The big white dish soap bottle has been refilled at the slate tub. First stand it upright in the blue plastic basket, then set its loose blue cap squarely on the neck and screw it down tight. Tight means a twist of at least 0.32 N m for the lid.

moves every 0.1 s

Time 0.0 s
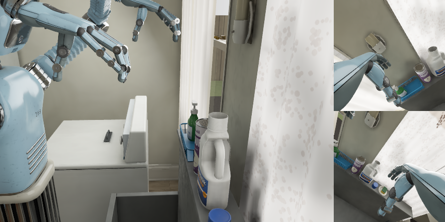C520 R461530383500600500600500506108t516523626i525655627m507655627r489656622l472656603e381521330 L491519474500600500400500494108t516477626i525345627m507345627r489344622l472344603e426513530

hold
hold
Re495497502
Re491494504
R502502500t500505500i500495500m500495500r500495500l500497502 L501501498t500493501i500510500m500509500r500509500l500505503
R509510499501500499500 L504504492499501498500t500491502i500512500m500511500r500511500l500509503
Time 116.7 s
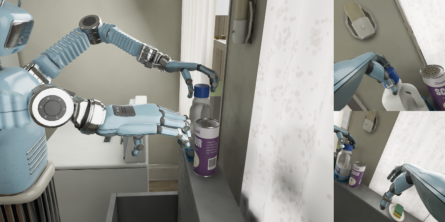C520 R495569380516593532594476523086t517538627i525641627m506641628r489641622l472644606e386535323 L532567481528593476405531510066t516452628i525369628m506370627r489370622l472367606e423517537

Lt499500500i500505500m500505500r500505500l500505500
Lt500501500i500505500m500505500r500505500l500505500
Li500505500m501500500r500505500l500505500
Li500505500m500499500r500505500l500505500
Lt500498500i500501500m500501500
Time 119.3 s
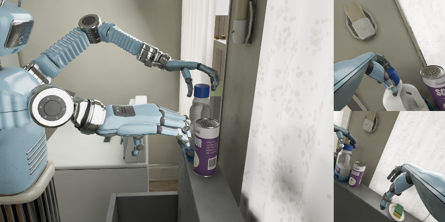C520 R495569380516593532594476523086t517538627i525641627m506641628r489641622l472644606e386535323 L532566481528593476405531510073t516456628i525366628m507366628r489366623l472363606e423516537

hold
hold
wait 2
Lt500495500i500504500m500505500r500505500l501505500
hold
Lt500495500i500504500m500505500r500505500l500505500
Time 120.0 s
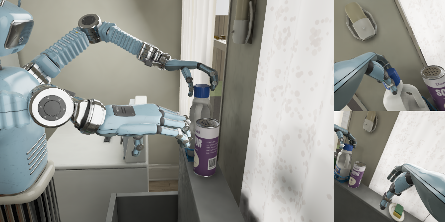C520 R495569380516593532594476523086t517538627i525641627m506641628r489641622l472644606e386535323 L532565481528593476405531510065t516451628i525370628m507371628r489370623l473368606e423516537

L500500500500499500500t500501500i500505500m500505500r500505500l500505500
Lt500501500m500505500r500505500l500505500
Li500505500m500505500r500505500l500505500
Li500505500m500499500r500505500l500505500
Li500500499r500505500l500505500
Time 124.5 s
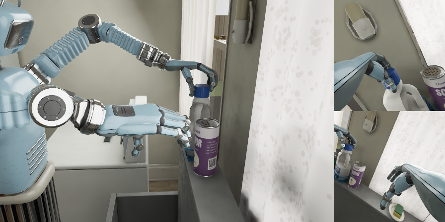C520 R495569380516593532594476523086t517538627i525641627m506641628r489641622l472644606e386535323 L532566481527593476405531510055t516447628i525376628m507374627r489381623l472378606e423517537

hold
Lt500493500i499508500m500505500
Lt500499500i500501500m500501500
Lt500502500i500498500m500498500r500498500l500498500
Lt500504500i500496500m500496500r500495500l500495500
Lt500506500i500492500m500493500r500488500l500490500
Lt500507499i500492500m500494500r500487500l500487500
Lt500506499i500495500
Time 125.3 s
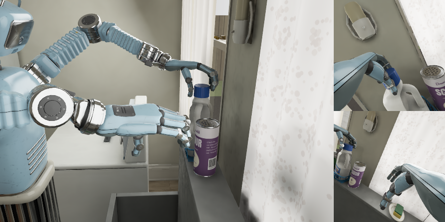C520 R495569380516593532594476523086t517538627i525641627m506641628r489641622l472644606e386535323 L532566481527593476405530510070t516454628i525367628m507367627r489370623l472368607e423516536

Lt500502500i500499500m500499500
L500500501
hold
L500499501t500499500
L499499501
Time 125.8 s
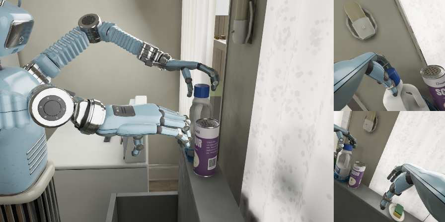C520 R495569380516593532594476523086t517538627i525641627m506641628r489641622l472644606e386535323 L532566482527593476405530510073t516456628i525366628m507366627r489366623l472363606e423516536

L499499501500499499500
hold
hold
hold
Lt500497500i500504500m500505500r500505500l500505500
hold
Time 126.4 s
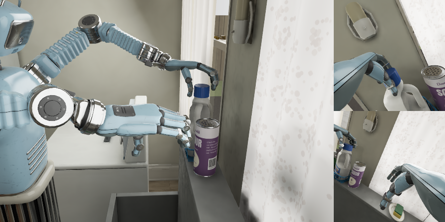C520 R495569380516593532594476523086t517538627i525641627m506641628r489641622l472644606e386535323 L532566482528593476405531510071t516455628i525367628m507367627r489367623l472365607e423517537

L500500500t500497500i500504500m500505500r500505500l500504500
Lt500497500i500505500m500505500r500505500l500504500
Lt500497500m500505500r500505500l500504500
Lt500502500i500505500m500505500r500505500l500504500
Li500505500m500499500r500505500l500504500
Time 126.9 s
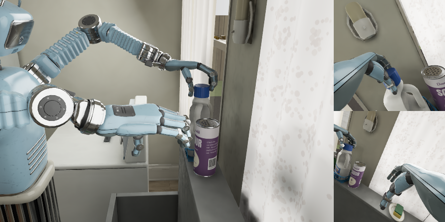C520 R495569380516593532594476523086t517538627i525641627m506641628r489641622l472644606e386535323 L532566482528593476405531510061t516453628i525375628m507375627r489376623l472373607e423517537

Lt500496500i499503500m500501500r500503500l500504500
L499500500t501487500i499505500m500503500
Lt501481500i499509500m500506500
Li499510499m500506499
Lt500485499i499513499m500509499r500502500l501502500
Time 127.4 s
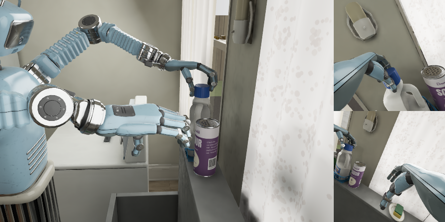C520 R495569380516593532594476523086t517538627i525641627m506641628r489641622l472644606e386535323 L532566482528593476405531510055t516446629i525375628m507374627r489379623l472376606e423517537

L500500500
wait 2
Lt501490499i499511499m500508499
Lt500496500i500504500m500503500
Lt500501500i500499500m500499500r500499500l500499500
Lt500502500i500497500m500497500r500497500l500497500
Lt500504500i500495500m500495500r500494500l500494500
Lt500506500i500494500m500494500r500487500l500488500
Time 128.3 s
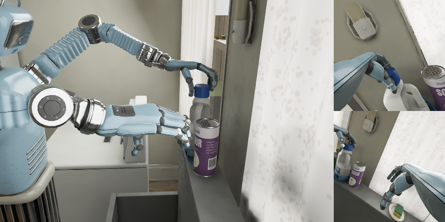C520 R495569380516593532594476523086t517538627i525641627m506641628r489641622l472644606e386535323 L532566482528593476405531509062t516450628i525371628m507371627r489377623l473375607e423517537

Lt500507500
Lt500506500l500493499
Lt500502500
Lt500499500l500498500
Ll500499500
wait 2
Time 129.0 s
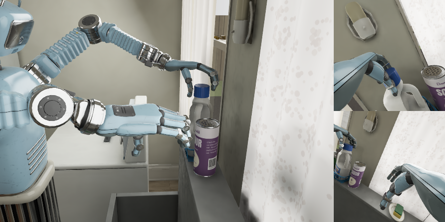C520 R495569380516593532594476523086t517538627i525641627m506641628r489641622l472644606e386535323 L532566482528593476405531510072t516455628i525367628m507366627r489367623l473363606e423517537

Lt500497500i500504500m500505500r500505500l500505500
hold
Lt500497500i500504500m500505500r500505500l500505500
Lt500497500i500505500m500505500r500505500l500505500
Lt500497500m500505500r500505500l500505500
